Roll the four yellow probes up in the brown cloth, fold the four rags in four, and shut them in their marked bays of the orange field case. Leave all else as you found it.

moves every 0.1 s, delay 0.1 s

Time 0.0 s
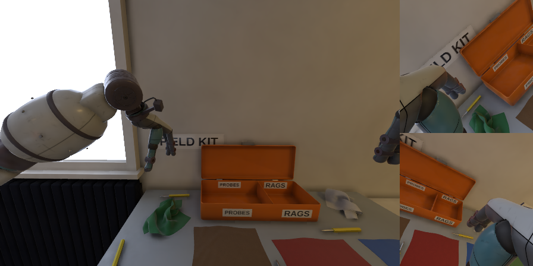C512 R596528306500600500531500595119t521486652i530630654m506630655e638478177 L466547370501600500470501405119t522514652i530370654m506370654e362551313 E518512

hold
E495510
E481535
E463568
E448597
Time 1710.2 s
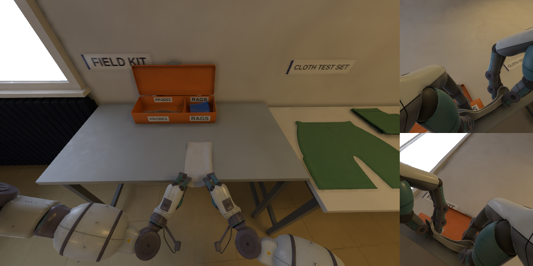C545 R508652325462547580480412543000t522550652i530569654m506569653e636625223 L485653325536547580480588457000t522450652i530431654m506433652e360594278 E500545

R501493504492500500500 L500493504492500501500e495487503
R501491505491500499500 L501490505490501500500e493484502
R500490506490500499500 L500490506489501500500e492483501
R500488507488500499500 L500489507488500500500e492482502
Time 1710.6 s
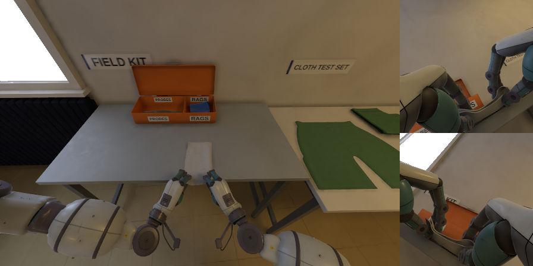C545 R508650327463555574479417552000t523550652i530569654m506569653e638623224 L485651327536556575480583448000t522450652i530431654m506433652e358590279 E500545

R500488508488500500500 L500489507488500501500
R501488509488500500500 L501489508488500501500
R501489509488500500500 L500489509488500500500
R501488511488500499500 L500488510488500500500
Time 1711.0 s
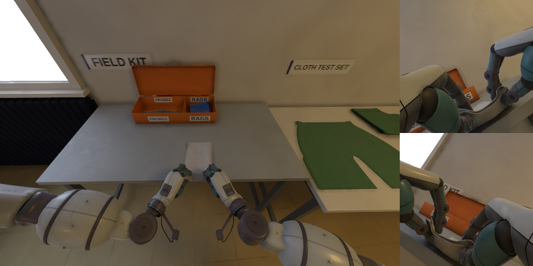C545 R508646330463567564479427565000t523550652i530569654m506569653e640620231 L485647329536568565479573435000t522450652i530431654m506433652e355583280 E500545

R501488511488500499500 L500489510488501500500e495478505
R500488511488500500500 L501489511488501500500e496477507
R501489511488500500500 L500489512488500500500e497477507
R501490512488500500500 L500489511488500500500m501503499e497477507
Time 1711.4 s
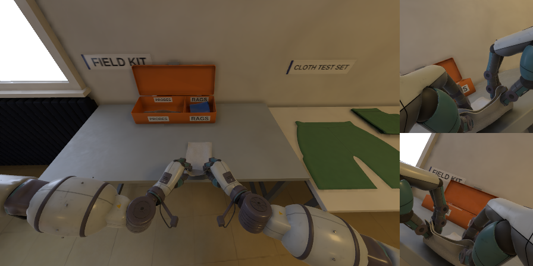C545 R508642333463577552479439576000t522550652i530569654m506569653e642614241 L485643333536577552479561424000t522450652i530431654m506433652e353574282 E500545

R501489512488500500500 L500489511488500500500
R501490512488500500500 L500491512488500500500
R501491514488500499500 L500492513488500500500
R501493515488500499500 L500493514488500500500
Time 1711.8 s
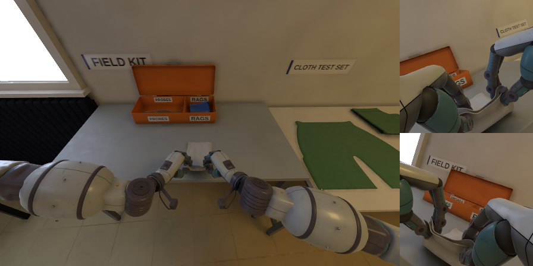C545 R508638337463585538479452585000t522550652i530569654m506569653e643608252 L485639337536585539480548414000t522450652i530431654m506433652e352566285 E500545

R501494516488500500500e500482527 L501494515488500500500
R501494516488500500500 L501494515488500500500m500503499
R502495516488500500500 L500495516488500501500e506473513
R501495516488500500500 L500495516488500501500e506472513
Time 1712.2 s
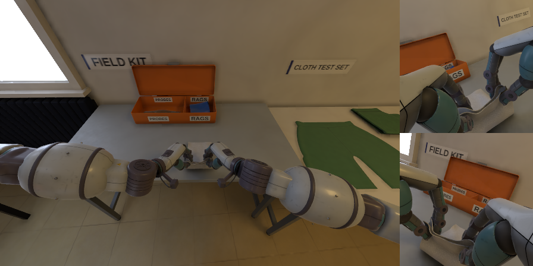C545 R509636343463590523478467592000t522550652i530569654m506569653e643602262 L486637343537590524480533408000t522450652i530431654m506433652e353558288 E500545

R501495517488500500500 L500495516488500500500e507473513
R501496517488500500500 L500497515487500500500
R501496516488500500500 L500496516488500500500
R501495517488500500500 L501496516488500500500
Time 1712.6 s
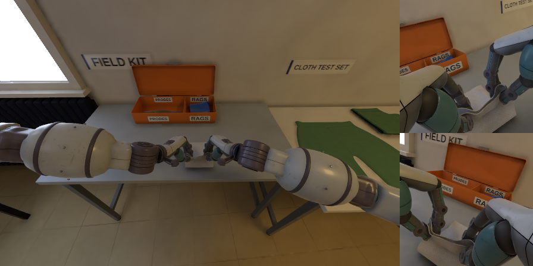C545 R509634349463593506478485597000t522550652i530569654m506569653e641595273 L486635349537593506480514403000t522450652i530431654m506433652e356545295 E500545

R501498516488500500500 L500499516488500501500
R501500517488500499500 L500500516488500501500e514471515
R501501517488500499500 L500501516488500500500
R501501517488500500500 L500501516488500500500e516478514
